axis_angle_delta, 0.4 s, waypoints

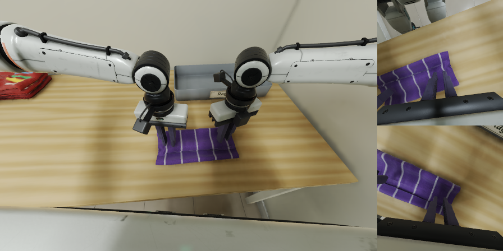R 395 -108 44, -1 0 -100, 39 -92 0, 18. L 367 84 44, -1 0 -100, 6 100 0, 18. Base. Head 3 53. Camera 144 4 436, 60 3 -80, 5 -100 0

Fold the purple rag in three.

right position: 0.0 0.5 -1.4; rotation: 0.00 -0.02 -1.00 12.5; gripper: 1.4
left position: 0.1 -0.6 -1.4; rotation: -0.03 -0.03 1.00 13.4; gripper: 1.4
base: 0.0 0.0 0.0
head: 0.1 -0.1
